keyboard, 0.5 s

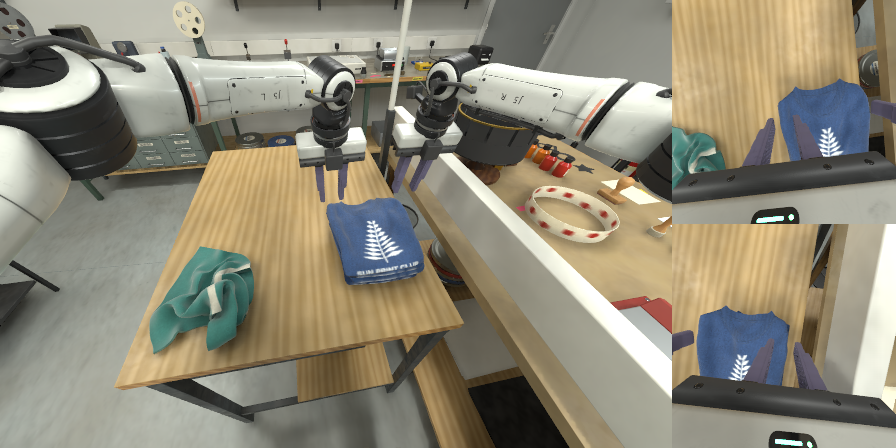R 177 354 492, -5 98 20, 99 2 16, 37. L -11 353 455, -1 98 21, 99 -3 16, 34. Base. Head 0 45. Camera 1314, 0 71 71, 100 0 0

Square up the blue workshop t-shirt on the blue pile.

R> a1 f10 w1 z3 L> f10 w1 z6
